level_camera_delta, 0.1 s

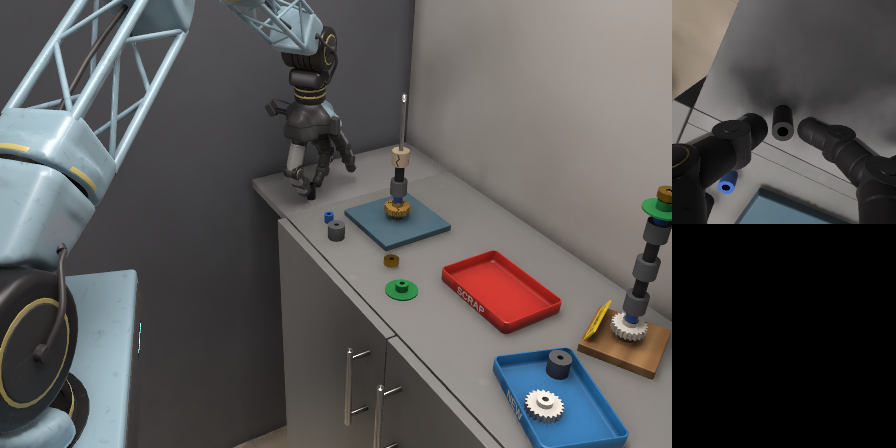R -46 673 1246, 0 100 0, 55 0 84, 24, tips 0 -26 176, 30 107 171, 0 21 178, -30 103 173. Camera 1514, 0 53 85, 100 -1 0

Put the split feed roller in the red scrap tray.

R505459494498494496521t500488500i500514489m500512500r500517488
